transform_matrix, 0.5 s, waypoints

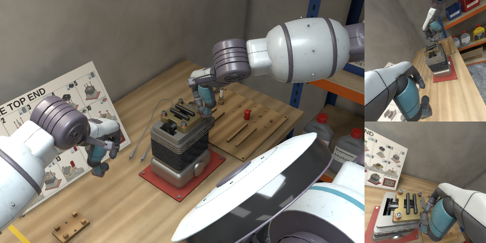R 594 -362 1047, 0 1 -100, 90 -44 -1, 0, tips 30 45 134, 27 71 136, 9 56 78. L 616 -44 1047, 1 0 -100, -49 87 0, 12, tips 24 -35 134, 26 -81 136, 9 -54 93. Base. Camera -30 322 1786, 55 -53 -65, -70 -71 -1
right matrix: 0.436 0.900 -0.004 0.594 0.900 -0.436 0.010 -0.362 0.007 -0.008 -1.000 1.047; gripper: 0.000; thumb: 0.030 0.045 0.134; index: 0.027 0.071 0.136; middle: 0.009 0.056 0.078
left matrix: -0.870 -0.492 0.007 0.616 -0.492 0.870 0.004 -0.044 -0.008 0.000 -1.000 1.047; gripper: 0.012; thumb: 0.024 -0.035 0.134; index: 0.026 -0.081 0.136; middle: 0.009 -0.054 0.093
base: 0.000 0.000 0.000

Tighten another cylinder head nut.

right matrix: 0.431 0.902 -0.003 0.595 0.902 -0.431 0.009 -0.360 0.007 -0.006 -1.000 1.047; thumb: 0.030 0.043 0.134; index: 0.027 0.072 0.136; middle: 0.009 0.056 0.079
left matrix: -0.870 -0.492 0.006 0.617 -0.492 0.870 0.003 -0.043 -0.007 0.000 -1.000 1.047; thumb: 0.024 -0.034 0.134
base: 0.000 0.000 0.001
